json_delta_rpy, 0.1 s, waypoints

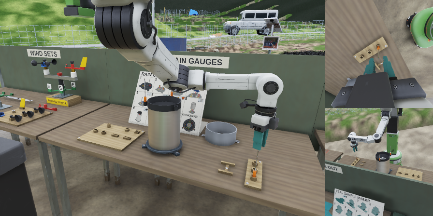R 646 -357 157, -1 0 -100, -90 43 1, 26. Base. Camera -146 -288 548, 88 35 -33, 37 -93 0

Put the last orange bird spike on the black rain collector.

{"arm": {"position": {"x": 2.1, "y": 0.4, "z": -58.8}, "rotation": {"roll": -0.3, "pitch": -0.2, "yaw": -0.4}}, "base": {"forward": 0.0, "left": -0.1, "turn_left": 0.0}}
